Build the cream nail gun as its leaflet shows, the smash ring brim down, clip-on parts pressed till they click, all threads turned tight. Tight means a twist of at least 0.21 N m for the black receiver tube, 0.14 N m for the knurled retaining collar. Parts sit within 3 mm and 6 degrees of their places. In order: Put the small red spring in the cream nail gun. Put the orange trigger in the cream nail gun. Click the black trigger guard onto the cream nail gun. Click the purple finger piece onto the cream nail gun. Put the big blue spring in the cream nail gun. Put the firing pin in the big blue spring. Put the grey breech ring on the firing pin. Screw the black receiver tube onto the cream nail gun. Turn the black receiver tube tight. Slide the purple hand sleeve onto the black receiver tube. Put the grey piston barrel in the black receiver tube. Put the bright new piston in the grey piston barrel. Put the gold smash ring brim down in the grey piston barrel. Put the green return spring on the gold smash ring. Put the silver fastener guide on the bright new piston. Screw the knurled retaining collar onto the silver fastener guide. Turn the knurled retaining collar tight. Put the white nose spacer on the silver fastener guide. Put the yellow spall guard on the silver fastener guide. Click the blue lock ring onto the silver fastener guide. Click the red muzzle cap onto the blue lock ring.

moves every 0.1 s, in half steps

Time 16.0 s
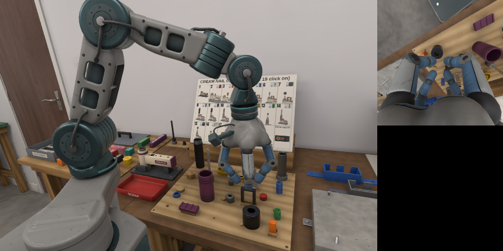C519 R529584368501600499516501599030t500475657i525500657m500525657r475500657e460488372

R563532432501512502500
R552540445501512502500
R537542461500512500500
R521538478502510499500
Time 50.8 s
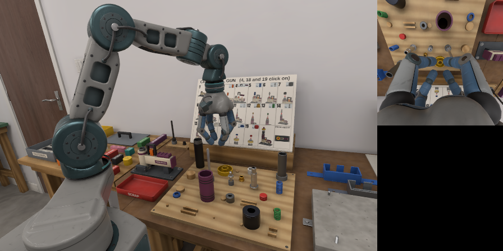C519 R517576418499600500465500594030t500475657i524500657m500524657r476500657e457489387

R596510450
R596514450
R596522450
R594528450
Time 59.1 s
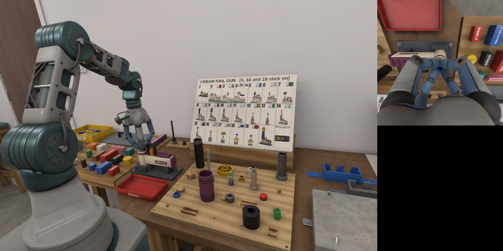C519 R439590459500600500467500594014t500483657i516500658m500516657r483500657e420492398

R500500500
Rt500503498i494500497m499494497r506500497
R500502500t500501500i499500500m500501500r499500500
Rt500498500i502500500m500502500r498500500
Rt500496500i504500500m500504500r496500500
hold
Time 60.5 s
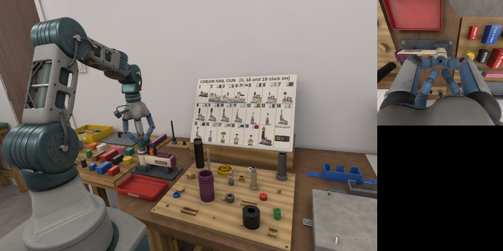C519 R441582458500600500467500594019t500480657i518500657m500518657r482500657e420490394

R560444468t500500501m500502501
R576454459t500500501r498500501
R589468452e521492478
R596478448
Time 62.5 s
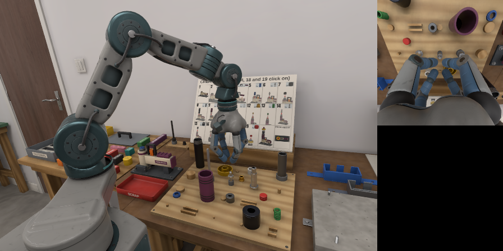C519 R523591414500600500467500594021t500480658i519500658m500520658r480500657e464493388

R498518501
hold
hold
hold
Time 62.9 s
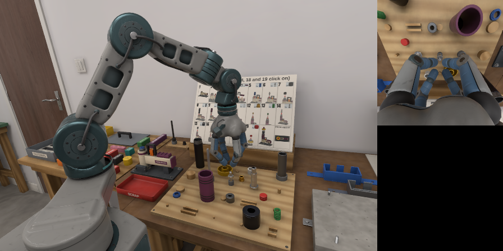C519 R523593414500600500467500594021t500480658i519500658m500520658r480500657e465494388

R499516498
R499534498
R499542498
R500540500t500506500i495500500m500495500r505500500
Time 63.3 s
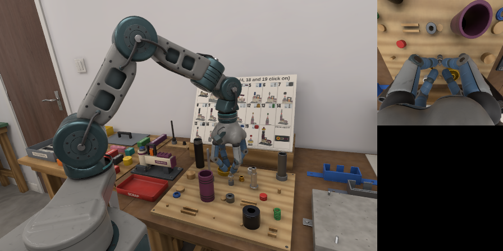C519 R523600414500600500467500594021t500480658i519500658m500520658r480500657e467496389

R498532501
R498524501t500506500i495500500m500494500r505500500
R500514500t500506500i495500500m500494500r505500500
Rt500506500i495500500m500494500r505500500
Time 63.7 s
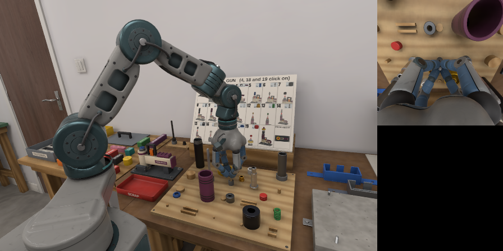C519 R523604414500600500467500594006t500488658i513500658m500513658r486500658e469497390

Rt500504500i495500500m500497500r505500500
Rt500500499m500500499r500500499
Rt500505497i494500497m500493496r506500497
Rt500508495i490500494m500488493r510500494
Rt500511495i487500492m500485492r514500493
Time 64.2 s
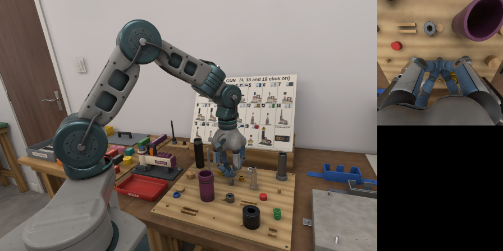C519 R523604414500600500467500594004t500489658i511500658m500512658r487500658e469497390

R500486500t500510495i488500493
R500464500
R498434501m500486493
R494410502
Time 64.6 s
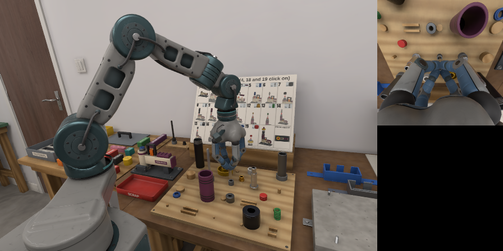C519 R523595414501600500467500594004t500490658i511500657m500512658r488500658e466495389

R487398507
R476394512
R462400520
R446412529
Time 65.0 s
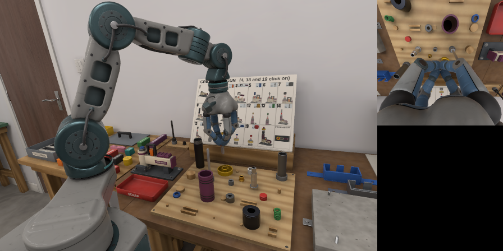C519 R516573417501600500467500595004t500490658i511500657m500512658r488500658e456488385

R430430539
R417450547
R410466551
R406478552
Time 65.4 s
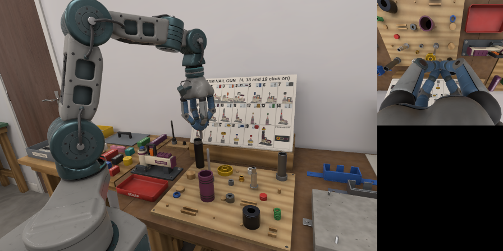C519 R499563427501600500467500595003t500490658i511500657m500512658r488500658e443485384

R404484552
R402486553e449502501
R402486553
R402488553
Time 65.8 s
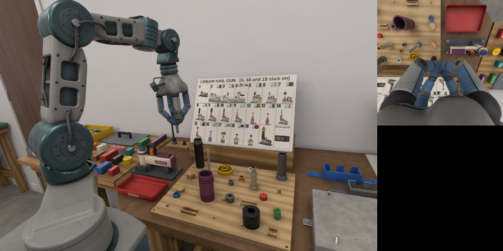C519 R478560438501600500467500595003t500490658i511500657m500512658r488500658e432485384

R404490552
R404492552
R404494552
R404496552
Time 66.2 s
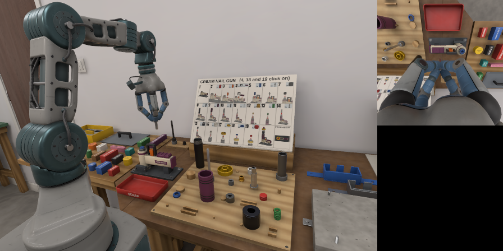C519 R458559449501600500467501595003t500490658i511500657m500512658r488500658e424485385

R409504549
R417510545
R435520536
R455526526
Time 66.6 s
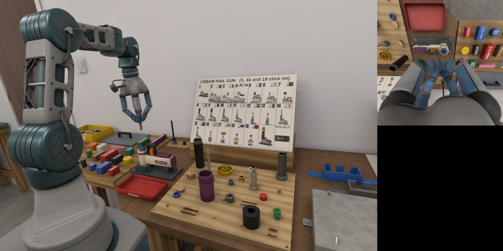C519 R442562457501600500467501595003t500490658i511500657m500512658r488500658e419486389

R475530515t500508496i488501493m499486493r513501493
R489530505i488501493m499486493r513501493
R498524501i488501493m499486493r513501493
Ri489501494m499486493r513501493
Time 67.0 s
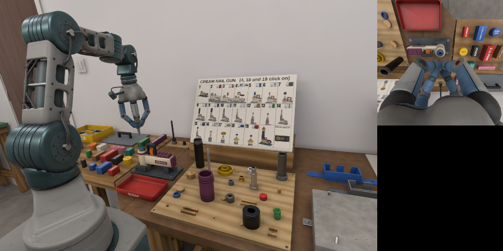C519 R439567459500600500467500595003t500490658i511500657m500512658r488500658e419487391

Ri489501494m498486493r513501493
Ri488501494m498486493r513501493
Ri488501494m498486493r513501493
R500500500i488501494m498486493r513501493
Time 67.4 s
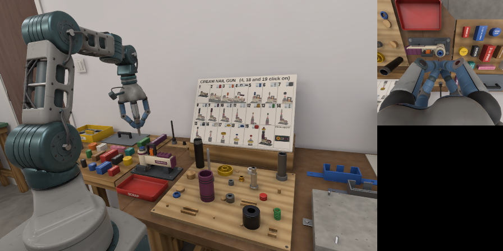C519 R439567459500600500467500594003t500490658i511500658m500512658r488500658e419487391

Ri488501493m498486493r513501493
Ri488501493m498486493r514501493
Ri488501493m498486492r514501492
Ri489501493m498486492r514501492
Ri488501493m498486492r513501492
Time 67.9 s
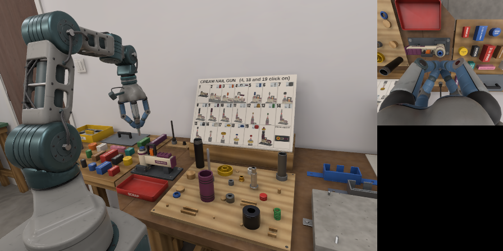C519 R439567459500600500467500594003t500489658i511500657m500512658r488500657e419487391

R500502500i488501494m498486493r513501493
R500516500502500501500i488501494m498486493r513501493
R500534500i488501494m498486493r513501493
R501542498502500501500i488501493m498486492r513501493e497508503
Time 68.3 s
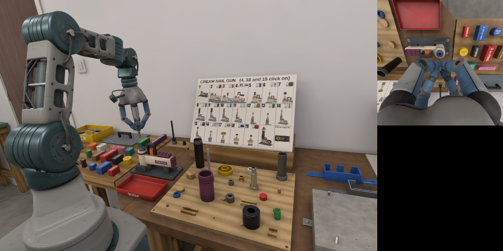C519 R439571459500600501467499594003t500489658i511500658m500512658r488500657e419488391

R501544498505500503500i488501493m498486492r513501493
R499536496i488501493m498486492r513501493
R501526498i489501493m498486492r513501493
R500520500i489501493m498486492r513501493
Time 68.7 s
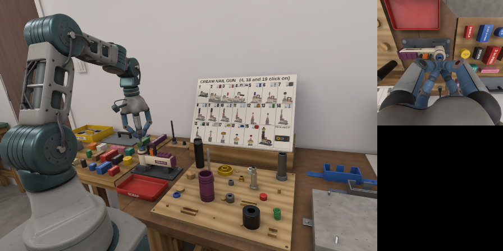C519 R439579458498600503467497594003t500489658i511500657m500512658r488500657e419489392

R500518500i489501494m498486493r513501493
R500518500i489501494m498486493r513501493
R500520500i489501494m498486493r513501493
R500520500i488501494m498486492r514501493
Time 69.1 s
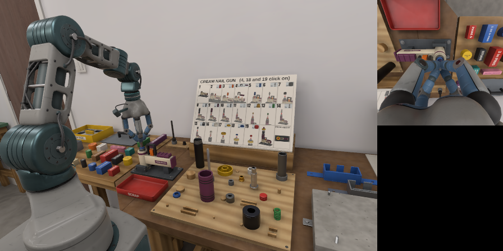C519 R439583459498600503467497594003t500490658i511500657m500512658r488500657e419490393

R500520500i489501494m498486492r514501493
R502518501i489501494m498486492r514501493
R502516499i489501494m498486493r513501493
R500510500i488501494m498486493r513501493
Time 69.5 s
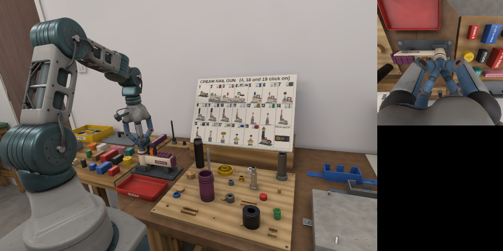C519 R439587459498600503467497594003t500489658i511500657m500512658r488500658e420490395

Ri489501494m498486493r513501493
Ri489501493m498486492r513501492
Ri489501493m498486492r513501492
Ri489501494m498486492r513501493
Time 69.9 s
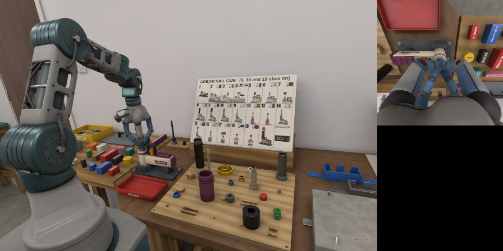C519 R439587459498600503467497594003t500489658i511500657m500512658r488500657e420491395

Rt500504498i494501497m499493496r507501496
R500502500t500501500i500500501m500500501r500500501
Rt500498500i502500500m500502500r498500500
Rt500496500i504500500m500504500r496500500
Rt500493499i506500499m500506499r494500499
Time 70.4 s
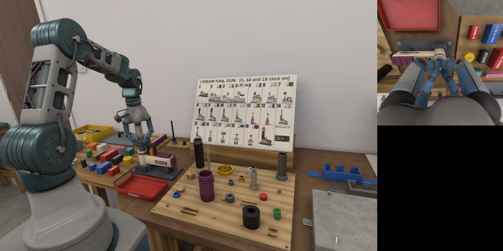C519 R439588459498600503467497594008t500487658i513500658m500515658r485500658e420491395

Rm500505499
Ri503500500m500502500r498500500
R502498499t500494500i506500500m500505500r495500500
R502480499t500490500i511500500m500510500r490500500
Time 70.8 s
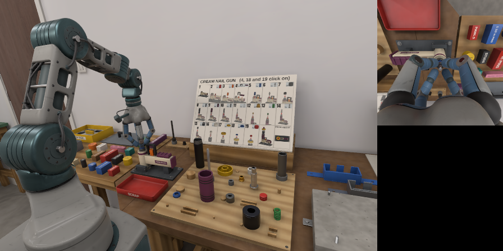C519 R439587459498600503467497594020t500480657i519500657m500520658r481500657e420491395

R503462497
R512454489
R527456478m500502500
R549462460
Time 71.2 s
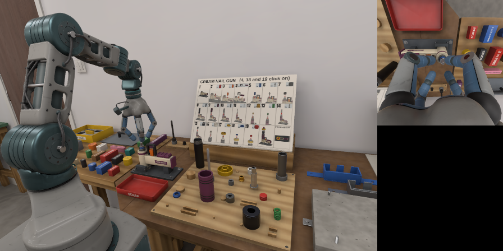C519 R442579456499600503467496594037t500472657i528500657m500528658r472500657e420488391

R568470445498498499500
R580478434
R583486431
R585490428
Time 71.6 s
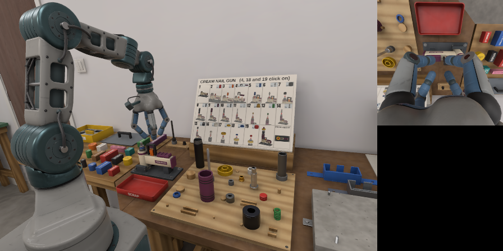C519 R458574443499600503466497594037t500472657i529500657m500528658r471500657e423485383

R585494428
R585498430
R585500430498500499500
R585502430
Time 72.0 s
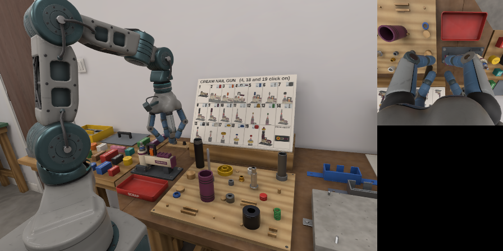C519 R476573428499600503466497594037t500472657i529500657m500528658r471500657e428483379

R585504430
R585508430
R585510430498500499500
R583516431e545510505
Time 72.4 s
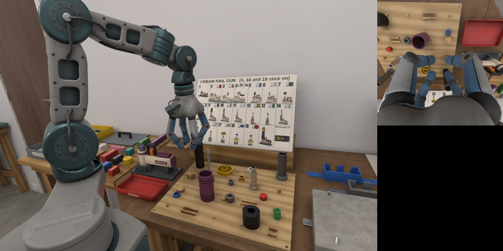C519 R494575413499600502466498594037t500472657i529500657m500528658r471500657e436483378

R581522431
R577532432498500499500
R578544436
R569558447
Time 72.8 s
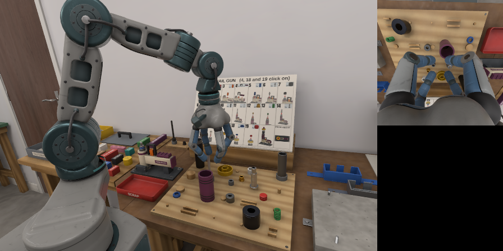C519 R511581399499600501466499594037t500472657i529500657m500528658r471500657e449486379

R551568458498498499500
R532572473
R517570485
R505554495
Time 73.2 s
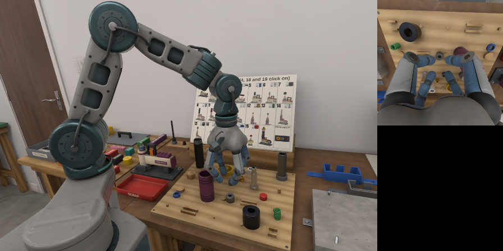C519 R519596392499600500465500594037t500472657i529500657m500528658r471500657e461490380

R500536500
R499518502
hold
R500500500
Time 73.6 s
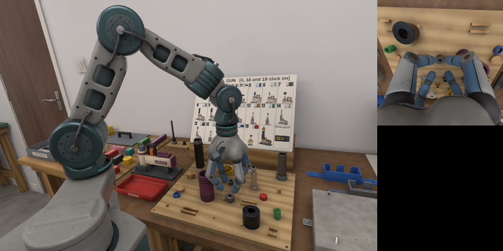C519 R519601392500600500465500594037t500472657i529500657m500528658r471500657e463492380

hold
hold
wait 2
R499516498
R497532497
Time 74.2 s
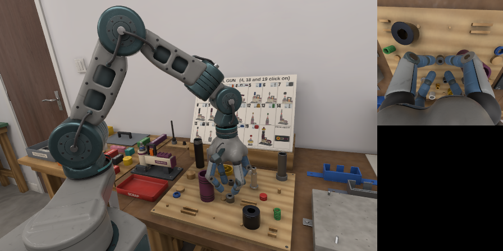C519 R519603392500600500465500594037t500472657i529500657m500528658r471500657e464492380

R497540497
R499536498t500505500i496500500m500494500r505500500
R500530500
R500522500t500505500i496500500m500494500
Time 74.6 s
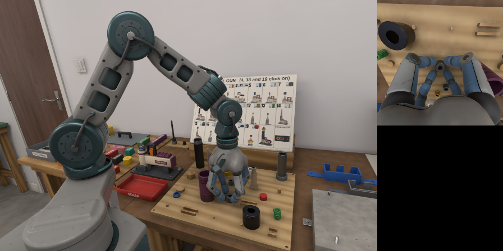C519 R519610392500600500465500594029t500476657i526500657m500524658r475500657e468495381

R500512500t500505500i496500500m500494499r505500500
Rt500505500i496500500m500494499r505500500
Rt500505500i496500500m500497500r505500500
Rt500499500i496500501m500500499r499500500
Ri496500500m500500499
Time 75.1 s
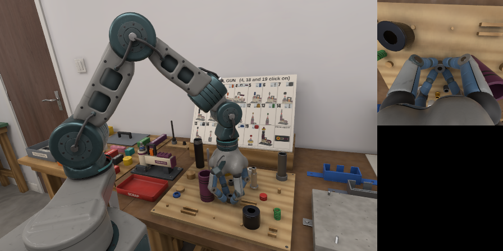C519 R519611392500600500465500594024t500479658i521500658m500522658r477500658e468495381

Rt500499499i498500500
Rt500506498i496500498m500493498r507500498
R500488500t500508498i494500497m500491497r510500497
R500466500t500506498m500492497
R500438500t500506497i493500496m500491496r509500496
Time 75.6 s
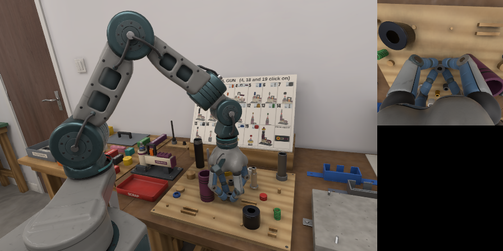C519 R519608392500600500465500594022t500480658i520500657m500521658r478500658e467494381

R499412502t500507497i492500496m500490495r510500495
R490400509i491500496m500488495r512500495
R476400521t500508496i490500495m500487494r513500494
R461412533t500509496i489500495m500486494r514500494
